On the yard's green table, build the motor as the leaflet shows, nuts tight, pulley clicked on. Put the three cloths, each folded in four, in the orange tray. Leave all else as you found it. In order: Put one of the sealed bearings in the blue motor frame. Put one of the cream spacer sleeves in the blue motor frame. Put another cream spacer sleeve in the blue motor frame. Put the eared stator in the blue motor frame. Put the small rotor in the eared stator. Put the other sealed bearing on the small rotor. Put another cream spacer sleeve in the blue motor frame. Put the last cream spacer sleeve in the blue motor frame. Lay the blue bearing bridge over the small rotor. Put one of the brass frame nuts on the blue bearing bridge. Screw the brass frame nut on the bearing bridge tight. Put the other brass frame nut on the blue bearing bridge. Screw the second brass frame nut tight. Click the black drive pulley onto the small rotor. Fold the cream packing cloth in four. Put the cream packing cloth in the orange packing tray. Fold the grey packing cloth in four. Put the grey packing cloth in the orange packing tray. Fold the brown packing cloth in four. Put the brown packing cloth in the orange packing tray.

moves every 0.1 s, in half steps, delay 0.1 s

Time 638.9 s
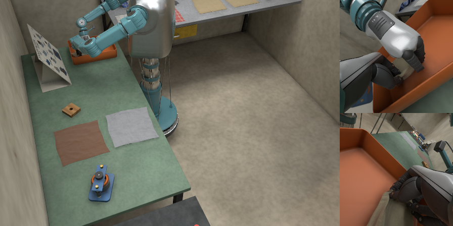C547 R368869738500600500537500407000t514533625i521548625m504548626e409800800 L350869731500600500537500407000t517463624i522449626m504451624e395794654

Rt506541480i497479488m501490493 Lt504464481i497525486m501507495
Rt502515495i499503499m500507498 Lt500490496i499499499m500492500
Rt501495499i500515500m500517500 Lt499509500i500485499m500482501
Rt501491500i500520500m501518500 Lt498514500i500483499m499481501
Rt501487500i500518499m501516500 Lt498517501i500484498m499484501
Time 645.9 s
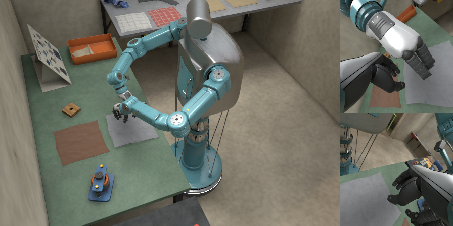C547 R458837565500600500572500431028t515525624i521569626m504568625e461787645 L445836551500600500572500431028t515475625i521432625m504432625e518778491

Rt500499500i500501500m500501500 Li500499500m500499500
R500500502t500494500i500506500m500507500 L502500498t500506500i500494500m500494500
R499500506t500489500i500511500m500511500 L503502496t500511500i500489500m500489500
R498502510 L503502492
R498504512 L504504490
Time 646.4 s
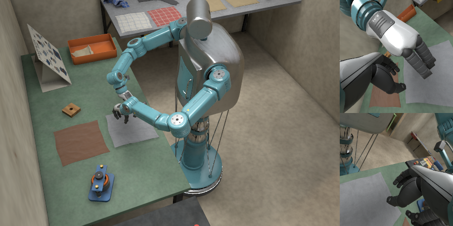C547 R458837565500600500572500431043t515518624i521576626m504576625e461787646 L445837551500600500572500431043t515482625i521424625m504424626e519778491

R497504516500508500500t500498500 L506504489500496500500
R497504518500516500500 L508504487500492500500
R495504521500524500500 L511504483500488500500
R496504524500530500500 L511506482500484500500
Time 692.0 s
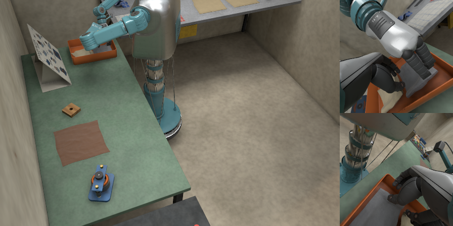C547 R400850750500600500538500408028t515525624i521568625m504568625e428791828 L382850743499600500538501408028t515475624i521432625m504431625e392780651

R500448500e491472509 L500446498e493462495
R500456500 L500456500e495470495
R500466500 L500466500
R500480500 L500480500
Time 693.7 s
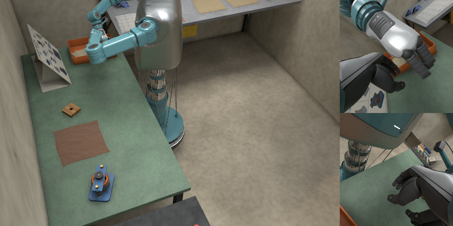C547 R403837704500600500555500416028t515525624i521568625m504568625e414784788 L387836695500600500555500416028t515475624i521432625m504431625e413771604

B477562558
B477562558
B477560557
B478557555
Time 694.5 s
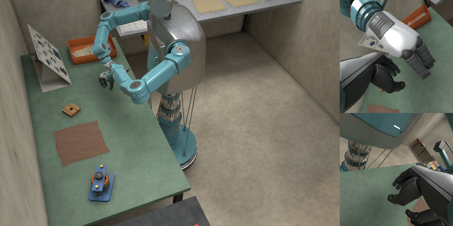C547 R434837622500600500580500440028t515525624i521568625m504568625e415784702 L422836607499600500580501441028t515475624i521432625m504431625e480771529

B491526525
B494517516
B498508508
B502507502
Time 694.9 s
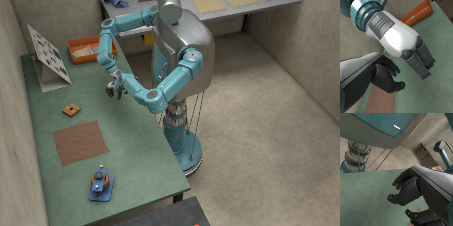C547 R443837609500600500584500446028t515525624i521568625m504568625e418784690 L432836593499600500584501446028t515475624i521432625m504431625e492771521

B506516499
B510531499
B514544500
B517551501
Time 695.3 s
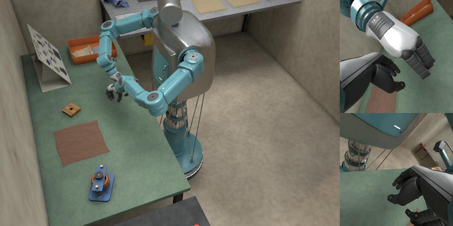C547 R443837602500600499584499446028t515525624i521568625m504568625e419784682 L432836587500600500584500446028t515475624i521432625m504431625e493771514

B517552500
B515547500
B512538500
B508524500
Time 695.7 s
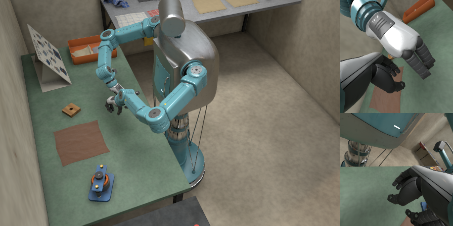C547 R446837575500600500584500446028t515525624i521568625m504568625e421784655 L435837560499600500584501446028t515475624i521432625m504431625e496771486

B504509500
hold
hold
hold
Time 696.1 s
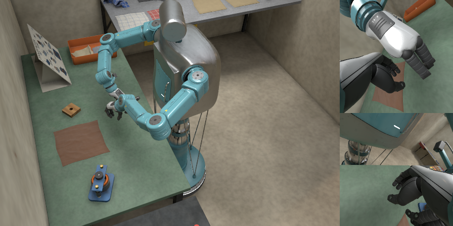C547 R446837571500600500584500446028t515525624i521568625m504568625e421784652 L435836556499600500584501446028t515475624i521432625m504431625e496771483

hold
hold
hold
hold
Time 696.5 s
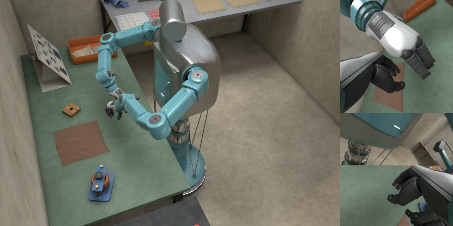C547 R446837571500600500584500446028t515525624i521568625m504568625e421784652 L435836556499600500584501446028t515475624i521432625m504431625e496771484

hold
R498500502t500498500i500502500m500503500 L501500496t500504500i500496500m500496500
R493502507t500492500i500508500m500508500 L499502494t500509500i500491500m500491500
R490502511t500489500i500510500m500511500 L498502489t500510500i500490500m500490500
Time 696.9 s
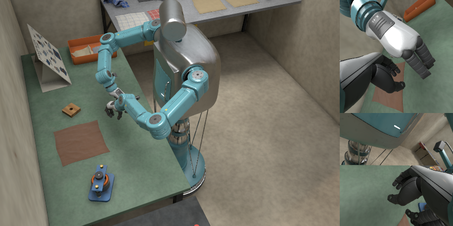C547 R446837572500600500584500446030t515524624i521570625m504570625e421784653 L435836555499600500584501446032t515477624i521430625m504429625e496771483

R488502512500504500500i500508500 L498502486500498500500
R483502516500512500500 L497502481500494500500
R481504519500522500500m500501500 L497504479500490500500
R478504523500530500500 L496504475500486500500
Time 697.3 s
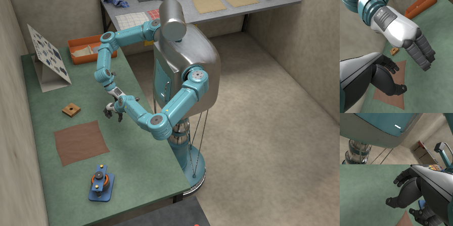C547 R442837575500600500581500441049t515515624i521579625m504579625e422784658 L435837552499600500586500449049t515485624i521421625m504421625e498771482

R474506524500532500500 L496504473500486500500
R474506526500534500500 L496504471500484500500
R474506526500536500500 L495506469500484500500
R472506524500536500500 L495506471500484500500
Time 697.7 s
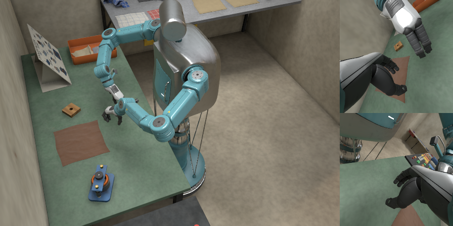C547 R437838580500600500564500423050t515514624i521579625m504579625e423784668 L434838546500600500591500459049t515485624i521421625m504421625e501773480

R470506522500534500500 L495506471500484500500
R469508519500534500500 L493506470500484500500
R467510517500534500500e507492532 L491506470500484500500
R466510513500534500500 L490508474500484500500
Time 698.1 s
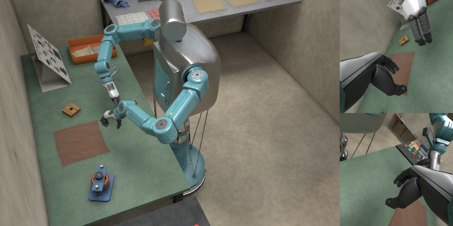C547 R431840584500600500542500409050t515514624i521579625m504579625e425783676 L433839540500600500595500470049t515485624i521421625m504421625e504774479

R465510507500534500500 L488510474500484500500
R465510503500536500500 L484510475500484500500
R464510498500536500500 L484510475500484500500
R464512494500534500500 L481512479498484500500
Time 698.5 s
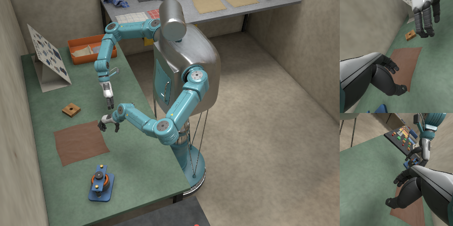C547 R424842586500600500520500402050t515514624i521579625m504579625e426783679 L430841535500600501598500480049t515485624i521421625m504421625e504775479

R465512490500534500500 L481512481498484500500
R465512488500534502500 L478512482500484500500e489502508
R468512487500536502500 L476512484500484500500
R468512487500536500500 L476512486500484502500
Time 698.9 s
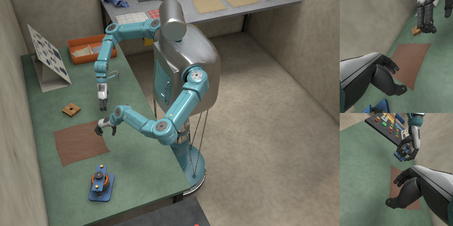C547 R416844584500600500495500400050t515514624i521579625m504579625e426785678 L426844530500600500600500492049t515485624i521421625m504421625e503777480

R468512487500534500500 L476514488500484500500
R468512487500534500500 L476514488500484500500
R468512485500534500500 L475514490500484500500
R466512486500536502500 L475514490500484500500
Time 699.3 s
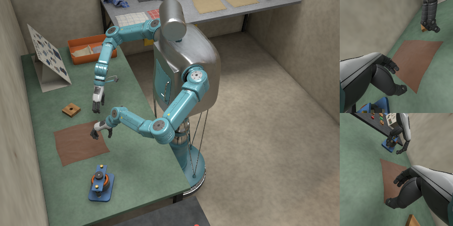C547 R410847581500600500469500405050t515514624i521579625m504579625e427788675 L421846528500600500600500503049t515485624i521421625m504421625e500779483

R466510486500536502500 L475512490500484500500
R468512487500536500500 L475514490500484502500
R468512487500534500500e498512471 L473514490500484502500
R468512487500534502500 L473514490500484500500
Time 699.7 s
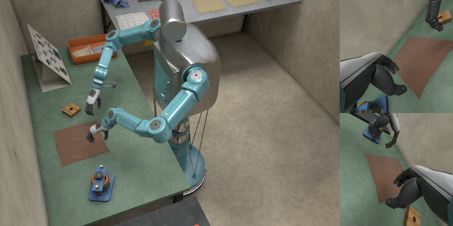C547 R402849578500600500445500416050t515514624i521579625m504579625e427792670 L416849525500600500599500515049t515485624i521421625m504421625e497781486

R466512486500534502500 L475512490500484500500
R468512487500534500500 L475514490498484500500
R468512485500534500500 L475514490498484500500
R468512485500536500500 L475514490500484500500
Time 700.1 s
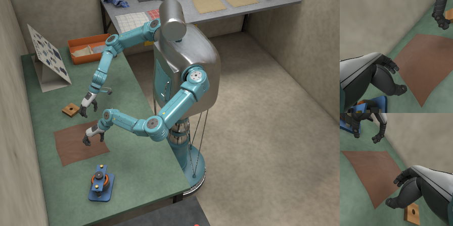C547 R394852575500600500424500435050t515514624i521579625m504579625e427796661 L409853523500600500596500529049t515485624i521421625m504421625e492784492

R468512487500534500500 L476514488500486502500
R466512486500532502500 L475514490500486502500
R468512487500526502500 L475516490500488500500e480504523
R468514487500516500500 L477518492e482502522
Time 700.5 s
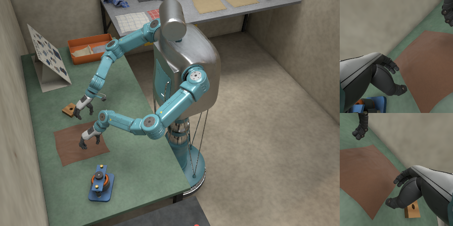C547 R387855571500600500410500456050t515514624i521579625m504579625e428799652 L404856521500600500592500539049t515485624i521421625m504421625e488786497

R468514487 L479520493500498500500
R470516487 L481522491
R472520487 L481522493
R474524488 L483524495
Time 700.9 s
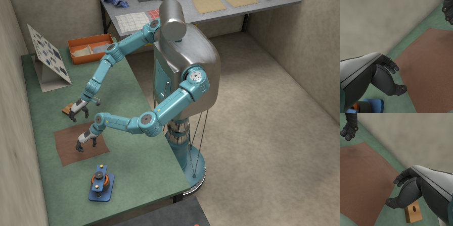C547 R381858569501600500408501460050t515514624i521579625m504579625e428798647 L400860519500600500591500541049t515485624i521421625m504421625e486787500

R475526490 L485526496
R479530491 L486528496
R483532493 L488528496
R489530494 L492524497
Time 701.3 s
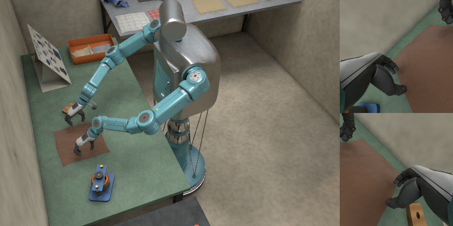C547 R376864566501600500409501460050t515514624i521579625m504579625e430799640 L396866518500600500591500541049t515485624i521421625m504421625e483791506

R492528497 L496522499
R494524497 L496520499
R496520497 L496516499
R496514497 L498512500
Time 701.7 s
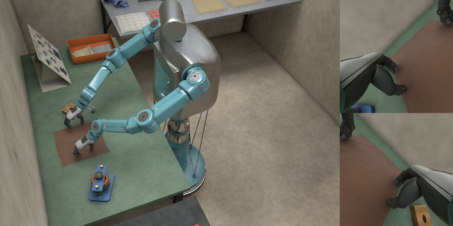C547 R374870566501600500409500460050t515514624i521579625m504579625e432801636 L395870517500600500591500541049t515485624i521421625m504421625e482793510

R498510500 L500508500
L500504500
hold
R500500500
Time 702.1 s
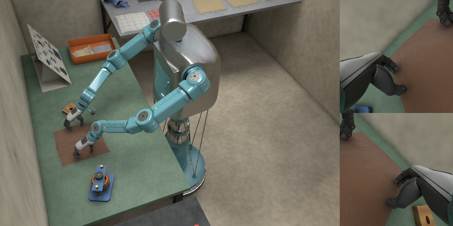C547 R374872566500600500409500460050t515514624i521579625m504579625e432801635 L395872517500600500591500541049t515485624i521421625m504421625e482794511

hold
L500502500
R500504500 L500504500
R500506500 L500506500
R500508500 L500506500
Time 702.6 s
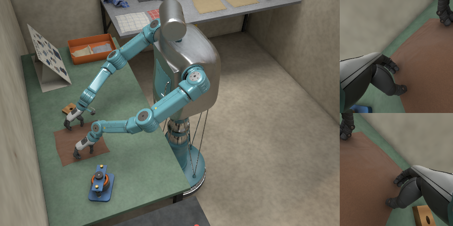C547 R374872566500600500409500460050t515514624i521579625m504579625e432801635 L395872517500600500591500541049t515485624i521421625m504421625e482794511

R500506500 L500506500
R500506500 L500506500
R500508498 L500506500
R500508498 L500506500
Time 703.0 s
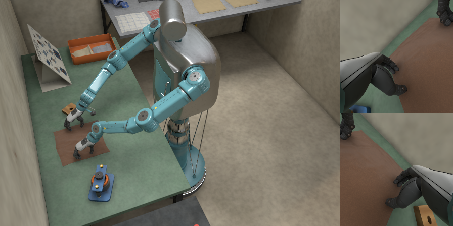C547 R374874566500600500409500460050t515514624i521579625m504579625e433801634 L395873517500600500591500541049t515485624i521421625m504421625e482794512

R500510500 L500508500i500499500
Lm500499501
Rt501501500
Rm500501500 Lt500501501
hold
Rm500502501
Rt502502500i500501500
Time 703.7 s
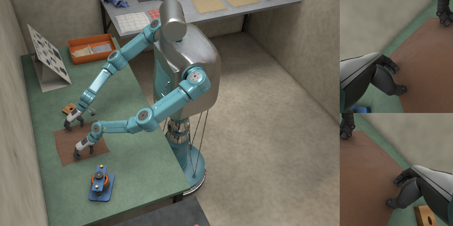C547 R374874565500600500409500460050t514514624i521579625m504579625e433801633 L395873517500600500591500541049t515486625i521421625m504421625e482794512

Rt501504500i500497500m500499501 Lt500497500i500503500m500502501
Rt501505500i500495500m500496500 Lt500495500i500505500m500505500
R502508502m500495500
R502508502t500505500i500495500 L502508500t500495500i500505500m500505500
Rt500505500i500495500m500496500 Lt501495500i500505500m500505500
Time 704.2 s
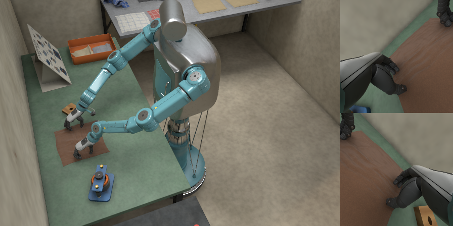C547 R374874565500600500409500460045t515516624i521575625m504576625e433801633 L395873518500600500591500541044t514484625i521425625m504425625e482794512

Ri500495500m500496500 L500506498m500505500
Rt501505500i500495500m500496500 Lt501494499i500505500m500505500
Rt501505500i500495500m500496500 Lt501494499i500504500m500505500
Rt501505500i500495500m500496501 Lt501494500i500505500m500504500
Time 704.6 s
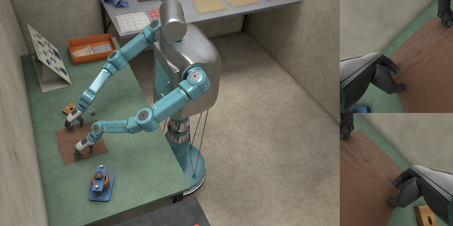C547 R374874565500600500409500460036t515519624i521569626m504570625e433801634 L395873518500600500591500541033t515479624i521431625m504431625e482794512

Rt500505500i500494500m500496501 L502508498i500505500m500504500
Rt500506500i500494500m500495500 Lt500496500i500505500m500504500
R500510502502500500500t500506500i500494500m500495500 Lt500495500i500505500m500504500
Rt500506500i500494500m500495500 L500508498t500495500i500505500m500504500
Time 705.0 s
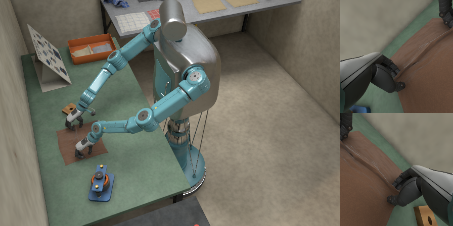C547 R374874565500600499409500460027t515523625i521564626m504566625e433801634 L395873518500600500591500540025t515475625i521436625m504436625e482794512

Rt501506500i500494500m500495500 Lt500495500i500505500m500504500
Rt501507500i500494500m500495500 Lt500494500i500505500m500504500
Rt500507500i500493500m500495500 Lt500494500i500505500m500504500
R500508502t500507499i500493499m500495500 Lt500494500i500505500m500504501
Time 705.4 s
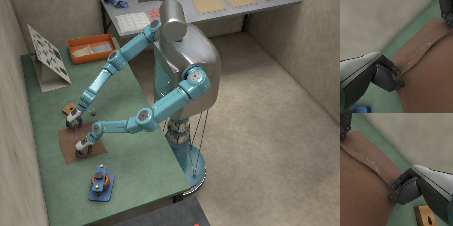C547 R374873565500600500409500459014t515528625i521556626m504559625e433801633 L395873518500600500591500541014t515470625i521442626m504441625e482794512

Rt500507499i500492498m500495500 Lt500493500i500506500m500504501
Rt500507499i500493498m500495500 Lt500493500i500506500m500505500
Rm500495500 Lt500492499i500506499m500506499
Rt500501500m500495500 Li500507498m500506499
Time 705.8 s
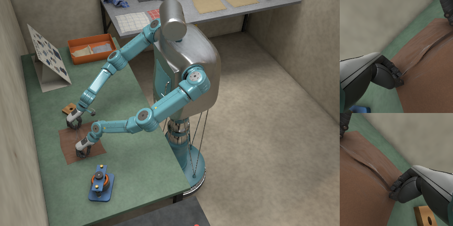C547 R374874565500600500409500459003t515533625i522550625m504553625e433801633 L395873518500600500591500541005t515466625i521447626m504446626e482794512

R499510504m500494500 Lt501497499m500506500
Rt502520493i498488495m501494497 Lt501495499i500503499m500503500
Rt505538481i496476487m501489492 L500508498t502476491i498513494m501506496
Rt508551468i495467479m501485489 L502508498t505459479i496525486m501511492
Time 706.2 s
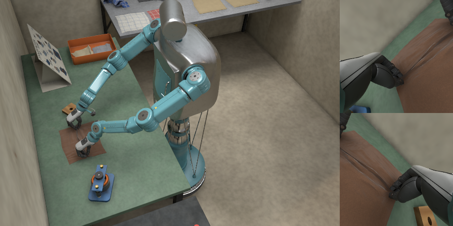C547 R374874565500600500409500459000t515533625i522549625m504548626e433801633 L395873518500600500591500541001t515466626i522450626m504451626e482794512

Rt508549469i495467479 Lt508448466i495534479m502516489
hold
Rm500484490 Lt508450467
Rt508548469i495466478
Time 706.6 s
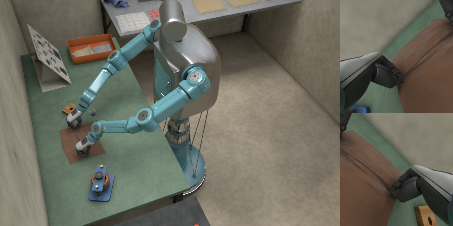C547 R374874565500600500409500459000t515536624i521549625m505549625e433801633 L395873518500600500591500540000t514462624i522449626m504452624e482795512

Rt508549469m501483490 Li495534478m502514491
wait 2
R499504504m502483489 L501502496
R499498504 L501496496
R499490504 L501488496
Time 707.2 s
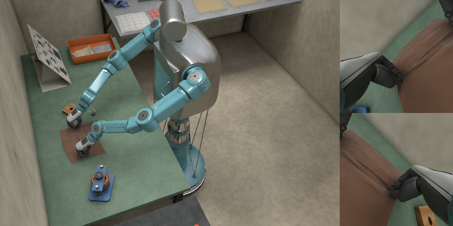C547 R374874565500600500409500459000t515537624i522550625m504549625e433801633 L395873518500600500591500540000t514462624i522449626m504452624e482795512

R500480502 L501478496
R500470502 L500470498
R498464502 L500466498
R498458502 L500458498
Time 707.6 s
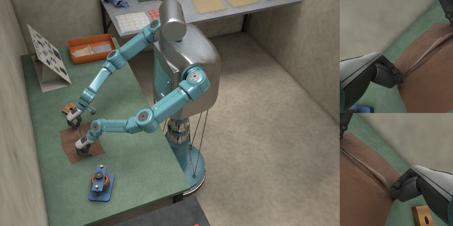C547 R374870565500600500409500459000t514538624i522549625m504548625e432801636 L395869518500600500591500540000t514462624i522449626m504452624e483793509

R500452502 L500452498
R500450502 L500450498
R500452502 L500452500
R498452502 L500452498
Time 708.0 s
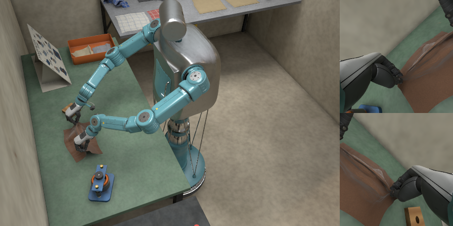C547 R374859565500600500409500459000t514538624i522548625m504548625e429797640 L395858518500600500591500541000t514461624i522449626m504452624e483788504

R500450502 L500450500e499470482
R500450500 L500450498
R502452502e486476512 L502452500
R505454505 L508454503
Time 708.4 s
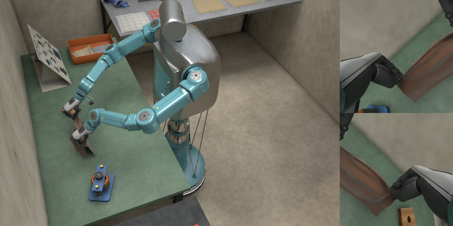C547 R374850565500600500409500460000t514538624i522548625m504548625e427795642 L395849518500600500591500541000t514461624i522449626m504452624e483783501

R513456506 L514454504
R523460510 L523462508
R530468513 L531470511
R532480515 L534480516
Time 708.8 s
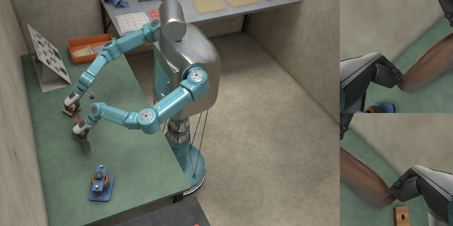C547 R378839566500600500409500459000t514538624i522548625m504548625e425791647 L399839520500600500591500541000t514461624i522449626m504452624e486778495

R532488515 L532486513
R528494515 L528492513
R524496512 L523496510e506492489
R517498509 L517498507
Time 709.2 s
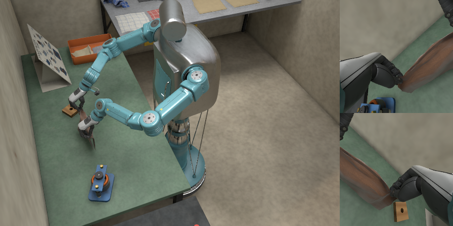C547 R384837569500600500409500460000t514538624i522548625m504548625e425792650 L404837523500600500591500541000t514461624i522449626m504452624e488778492

R512498504 L512498504
R506498503
L504500501
hold
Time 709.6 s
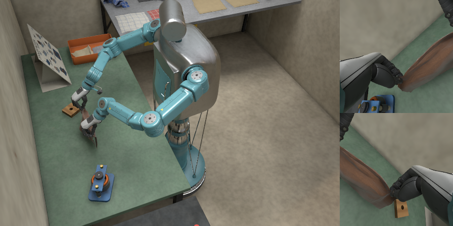C547 R387836570500600500409500460000t514538624i522548625m504548625e425792652 L407836524500600500591500541000t514461624i522449626m504452624e489777491

hold
L500500500498500500500
hold
hold
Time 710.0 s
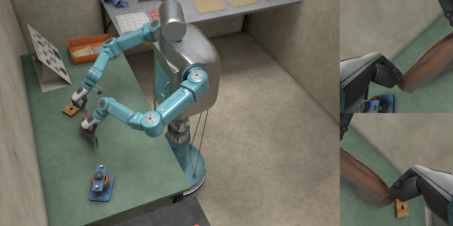C547 R387836570500600500409500460000t514538624i522548625m504548625e425792652 L407836524500600500591500541000t514461624i522449626m504452624e489777491

hold
hold
hold
hold
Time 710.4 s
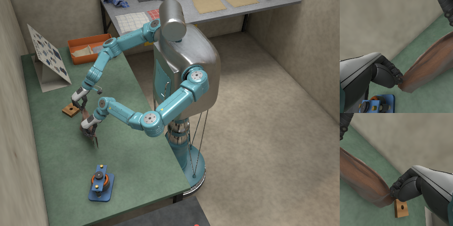C547 R387836570500600500409500460000t514538624i522548625m504548625e425792652 L407836524500600499591500541000t514461624i522449626m504452624e489777491

R502506500 L500506500
R504510503 L502510500
R504516503 L504516501
R506520503 L506520501
R510526504 L510524504
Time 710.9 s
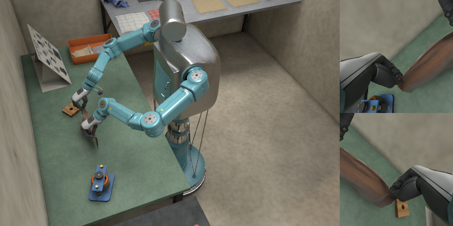C547 R387839571500600500409500459000t514538624i522548625m504548625e426794653 L408839524500600499591500541000t514461624i522449626m504452624e489779491

R514528504 L513528506
R517532507 L519532509
R523536510e508512513 L523536510
R526534512 L527536510
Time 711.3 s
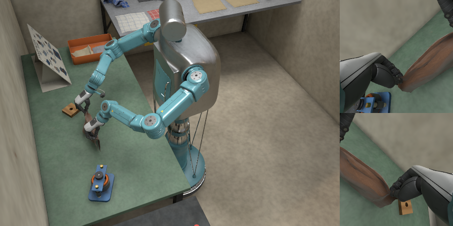C547 R390845572500600500409500460000t514538624i522548625m504548625e427797654 L411845526500600499591500541000t514461624i522449626m504452624e491783491

R528532513 L526532512
R528530513 L530530513
R530532513 L530530513
R530530513 L532530513
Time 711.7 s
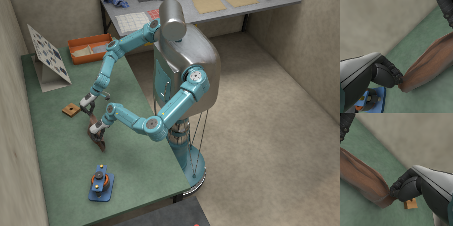C547 R396851574500600500409500460000t513538624i522548625m504548625e429800657 L416851528500600499591500541000t514461624i522449626m504452624e493786491

R532528515 L532528513e511512498
R532528515 L532528513
R532528515 L530528513
R532528515 L532528513
